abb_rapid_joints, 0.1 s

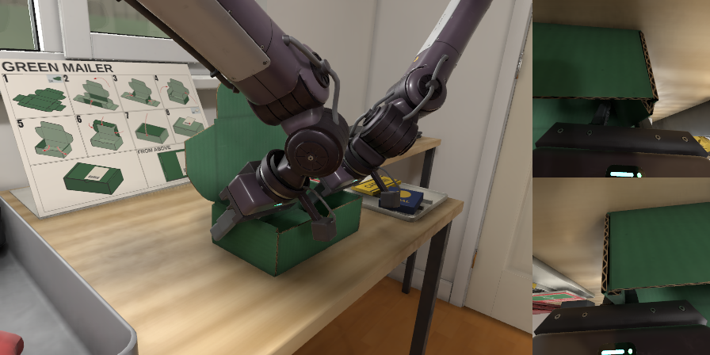R joints 72 44 -135 105 6 -54 116, 459 -191 26, 66 0 -75, 1 100 0, 9. L joints 62 14 -114 90 -40 -68 148, 461 13 34, 66 7 -74, -1 100 8, 36. Torso joints 790. Base. Camera 78 354 276, 64 -70 -30, -73 -68 4
T_ROB_R: MoveAbsJ [71.6,43.9,-135.2,104.9,6.3,-53.6,116.2], vmax, fine, tool0;
T_ROB_R: g_MoveTo 9.1;
T_ROB_L: MoveAbsJ [61.8,14.3,-113.6,90.3,-40.2,-68.0,147.9], vmax, fine, tool0;
T_ROB_L: g_MoveTo 35.8;
Set_torso [789.6];
Set_base [0.0,0.0,0.0];

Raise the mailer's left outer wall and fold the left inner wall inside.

T_ROB_R: MoveAbsJ [71.5,43.0,-136.6,104.4,9.2,-54.3,115.3], vmax, fine, tool0;
T_ROB_R: g_MoveTo 0.3;
T_ROB_L: MoveAbsJ [61.9,14.4,-114.3,90.1,-39.7,-68.2,148.0], vmax, fine, tool0;
T_ROB_L: g_MoveTo 35.0;
Set_base [0.0,0.1,0.0];
